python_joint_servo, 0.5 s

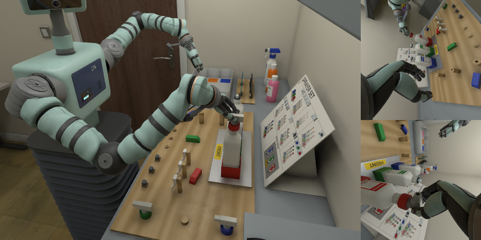R joints 59 22 -16 85 80 -86 -41, 623 -61 257, 69 4 -72, -2 100 4, 11, tips 13 24 105, 20 48 106, 5 49 105. L joints 51 107 -41 122 118 -52 -13, 428 339 271, 28 20 -94, -58 82 0, 36, tips 12 -15 104, 20 -63 105, 6 -63 105. Torso joints 318. Base. Camera 635 -724 647, -24 82 -52, 97 24 -5
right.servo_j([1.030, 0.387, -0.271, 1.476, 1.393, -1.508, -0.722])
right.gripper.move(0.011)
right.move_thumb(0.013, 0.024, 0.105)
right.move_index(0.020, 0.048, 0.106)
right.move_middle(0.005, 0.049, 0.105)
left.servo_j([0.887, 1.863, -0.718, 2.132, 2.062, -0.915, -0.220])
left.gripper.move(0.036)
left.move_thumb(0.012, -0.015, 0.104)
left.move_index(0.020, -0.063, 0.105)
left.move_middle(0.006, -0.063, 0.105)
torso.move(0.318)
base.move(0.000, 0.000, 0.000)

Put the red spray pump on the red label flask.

right.servo_j([1.037, 0.392, -0.272, 1.481, 1.400, -1.517, -0.712])
right.gripper.move(0.000)
right.move_thumb(0.015, 0.040, 0.100)
right.move_index(0.019, 0.040, 0.103)
right.move_middle(0.005, 0.045, 0.103)
left.servo_j([0.887, 1.866, -0.717, 2.134, 2.063, -0.913, -0.220])
left.gripper.move(0.037)
left.move_thumb(0.012, -0.014, 0.104)
